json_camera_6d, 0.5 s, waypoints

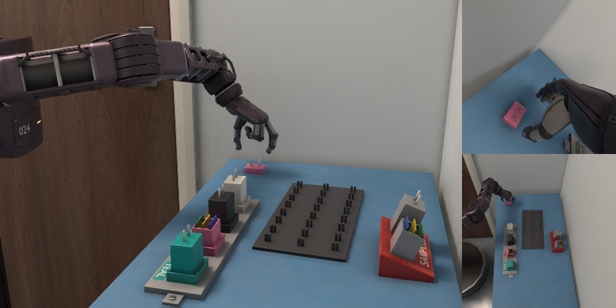R 52 -17 1183, 1 96 29, 96 7 -28, 58, tips 13 4 104, 20 75 105, 6 75 105, -9 34 55, -18 32 50. Base. Camera 400, -2 -96 -29
{"arm": {"position": [0.052, -0.017, 1.183], "rotation": [0.286, -0.285, 0.915, 0.958, 0.073, -0.277], "gripper": 0.058, "thumb": [0.013, 0.004, 0.104], "index": [0.020, 0.075, 0.105], "middle": [0.006, 0.075, 0.105], "ring": [-0.009, 0.034, 0.055], "little": [-0.018, 0.032, 0.050]}, "base": [0.000, 0.000, 0.000]}

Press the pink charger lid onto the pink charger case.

{"arm": {"position": [0.056, -0.007, 1.205], "rotation": [0.288, -0.287, 0.914, 0.958, 0.066, -0.281], "gripper": 0.058, "thumb": [0.013, 0.005, 0.104], "index": [0.020, 0.074, 0.105], "middle": [0.006, 0.075, 0.105], "ring": [-0.009, 0.035, 0.054], "little": [-0.018, 0.032, 0.049]}, "base": [0.000, 0.000, 0.000]}
